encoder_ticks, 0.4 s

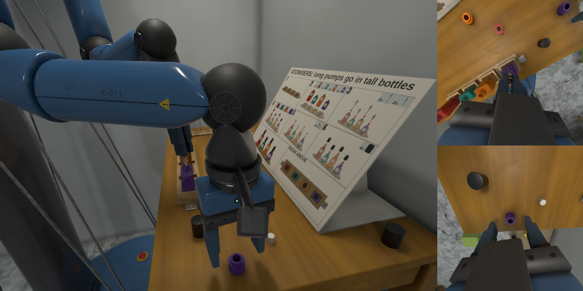R joints 22 -2 88 0 -86 -119, 394 -339 46, 0 0 -100, 99 12 0, 61. L joints -55 5 94 -2 -90 13, 332 -124 125, 12 -10 -99, -67 -74 0, 11. Torso joints 783. Base. Camera 341 -562 315, 14 91 -40, 98 -18 -5
2294,2022,3053,2049,1071,698,61,1426,2107,3112,2023,1023,2192,11,783,0,0,2048

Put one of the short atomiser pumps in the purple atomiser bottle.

2294,2022,3053,2049,1071,698,61,1425,2106,3067,2023,1071,2194,0,783,0,0,2048
